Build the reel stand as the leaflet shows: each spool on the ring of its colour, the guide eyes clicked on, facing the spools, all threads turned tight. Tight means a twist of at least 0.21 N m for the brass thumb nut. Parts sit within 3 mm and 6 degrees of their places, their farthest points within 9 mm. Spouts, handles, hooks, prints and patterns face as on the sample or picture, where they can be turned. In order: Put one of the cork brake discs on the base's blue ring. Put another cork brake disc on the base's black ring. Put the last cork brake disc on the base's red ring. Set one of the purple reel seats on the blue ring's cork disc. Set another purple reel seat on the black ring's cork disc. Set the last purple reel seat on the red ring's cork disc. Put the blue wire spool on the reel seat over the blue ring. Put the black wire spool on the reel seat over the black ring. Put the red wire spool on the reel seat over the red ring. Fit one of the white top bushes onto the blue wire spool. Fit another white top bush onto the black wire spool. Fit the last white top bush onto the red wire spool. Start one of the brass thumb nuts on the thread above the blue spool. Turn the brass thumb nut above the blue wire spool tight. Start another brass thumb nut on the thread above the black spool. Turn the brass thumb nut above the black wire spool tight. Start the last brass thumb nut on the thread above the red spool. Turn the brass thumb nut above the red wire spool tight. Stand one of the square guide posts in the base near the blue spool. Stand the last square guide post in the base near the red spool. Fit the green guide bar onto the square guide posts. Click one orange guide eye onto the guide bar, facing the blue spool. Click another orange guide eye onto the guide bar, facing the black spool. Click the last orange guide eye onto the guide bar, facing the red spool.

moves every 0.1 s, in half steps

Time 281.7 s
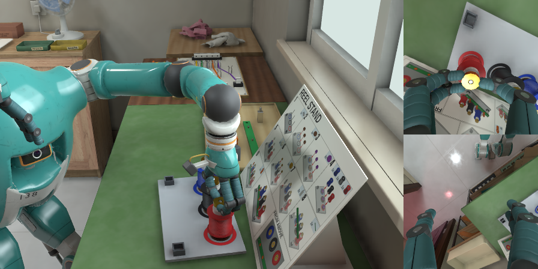C527 R412585407500600500554500584126t500425646i512574647m488574647e353558372 L508634432500600500456500590020t500521628i512482630m488485629e486588502

Lt500493497i500506497m500504498
Lt500495498i500505498m500503499
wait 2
L499500498502498499500t500497499i500503499m500502499
L499500498502490499500t500499500i500501500m500501500
L500500500500470500500t500501500i500499500m500499500
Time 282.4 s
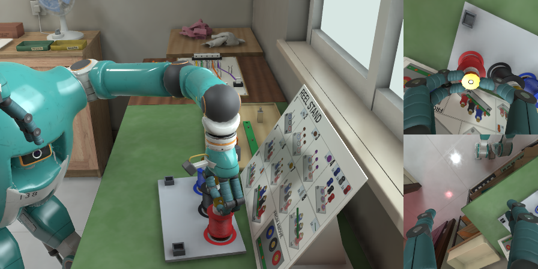C527 R412585407500600500554500584126t500425646i512574647m488574647e353558372 L508634432500600501455499589022t500522629i512482630m488484630e486588501

Re500500500 L500500500498448501500t500502500i500497500m500497500e499492503
L500500500500424500500t500504500i500496500m500496500
L500500500500406500500t500505501i500494500m500492500
L500500500500396500500t500504500
L500500500500394500500t500501500
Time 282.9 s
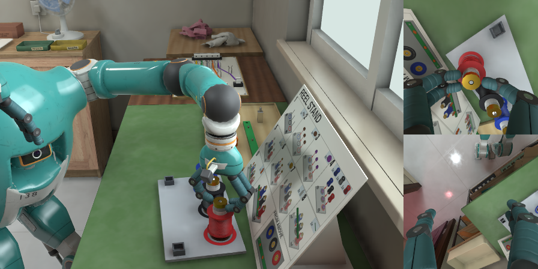C527 R412585407500600500554500584126t500425646i512574647m488574647e352558372 L508634432500600501407500535034t500527630i512476630m488477630e486587502

L500500500500394500500
L500500500500394500500
L500500500500394500500
L500500500500394500500
L500500500500396500500
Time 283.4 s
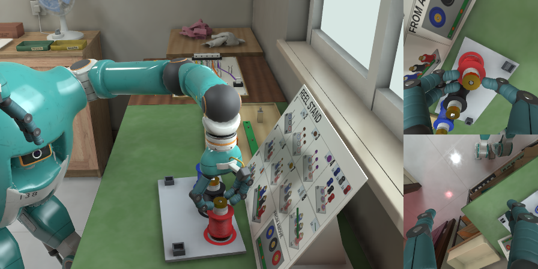C527 R412585407500600500554500584126t500425646i512574647m488574647e353558372 L508634432500600501414500449035t500527629i512475630m488475630e486587501

L500500500500396500500
L500500500500394500500
L500500500500394500500
L500500500499394498500
L500500500499396498500
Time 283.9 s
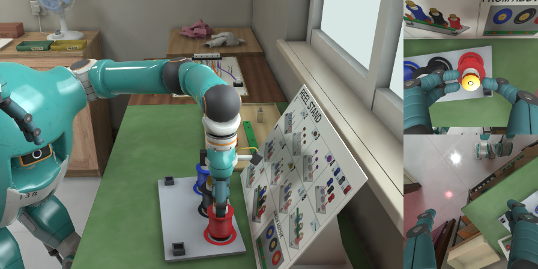C527 R412585407500600500554500584126t500425646i512574647m488574647e353558372 L508634432500600501506501400035t500527629i512475630m488475630e486586502

L500500500500396500500
L500500500498394501500
L500500500500394500500
L501500502500394500500e498490501
L500500500500394500500
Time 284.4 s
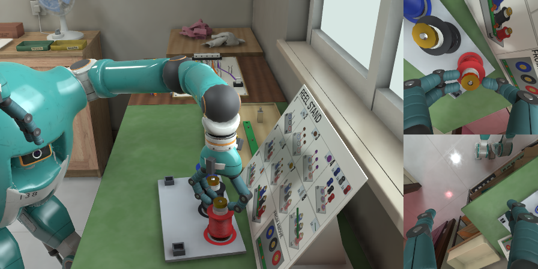C527 R412585407500600500554500584126t500425646i512574647m488574647e353558372 L508634432500600501581500442035t500527629i512475630m488475630e486585502

L500498500498394501500
L500500500500396500500
L500500500500396500500
L499500498500394500500
L500500500500394500500
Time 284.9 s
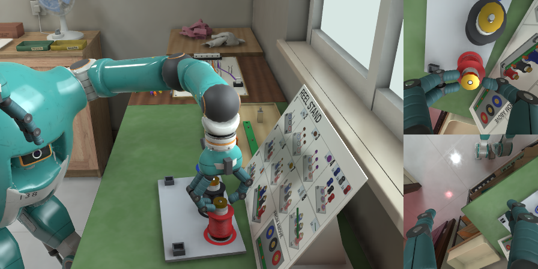C527 R412585407500600500554500584126t500425646i512574647m488574647e353558372 L508634432500600501589499546035t500527629i512475630m488475630e485584502

L500500500498396501500
L500500500498396501500
L501500502500394500500
L500500500500400500500
L500500500500440500500
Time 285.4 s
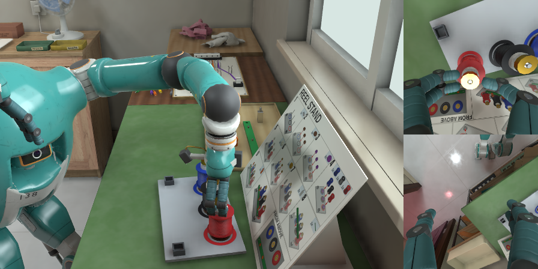C527 R412585407500600500554500584126t500425646i512574647m488574647e353558372 L508634432500600501512499599035t500527629i512475630m488475630e485583502

L500500500500480500500
L500500500500496500500
hold
hold
L500500500500504500500t500494500i500504500m500504500
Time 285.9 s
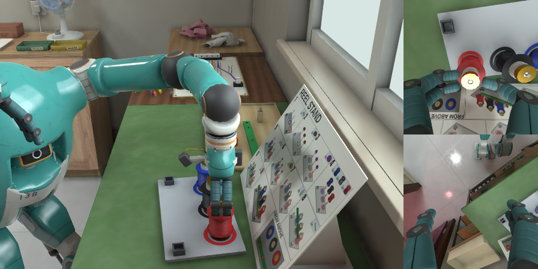C527 R412585407500600500554500584126t500425646i512574647m488574647e353558372 L508634432500600501502499600035t500527629i512475630m488475630e485582502

L500500500500506500500t500493500i500505500
L500500500500506500500m500504500
L500500500500506500500i500505500m500504500
L500500500500506500500t500503500i500505500m500504500
L499500498500508500500i500505500m500504500
